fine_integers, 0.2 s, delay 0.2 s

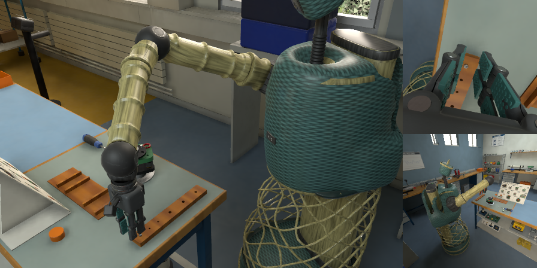R 744 204 66, 0 0 -100, 50 -86 1, 24. Base. Camera 791 950 805, -28 -80 -53, -94 35 -3
74384,20435,6569,30277,8199,41,2365,0,0,0

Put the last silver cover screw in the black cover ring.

74285,20466,5922,30306,8153,81,2365,2,3,2
